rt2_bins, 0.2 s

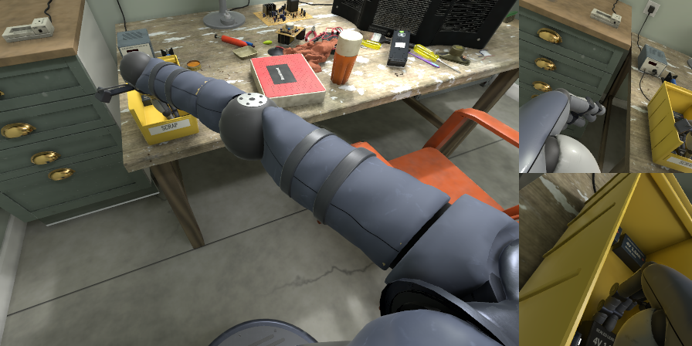R 749 -6 27, -6 -21 -98, 100 -5 -5, 29, tips 14 7 125, 21 51 123, 7 51 122, -12 90 122, -28 92 108. L 543 283 227, 31 -77 -57, -91 -42 8, 96, tips 15 12 123, 21 -106 124, 4 -106 125, -13 -107 122, -28 -104 102. Camera 121 -27 487, 58 -23 -78, -36 -93 0

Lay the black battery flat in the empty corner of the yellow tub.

0 128 128 128 128 128 128 212 128 116 129 128 132 130 129 133 131 128 128 128 128 128 128 128 128 128 128 128 128 0 128 128 128 128 128 128 128 128 128 128 128 128 128 128 128
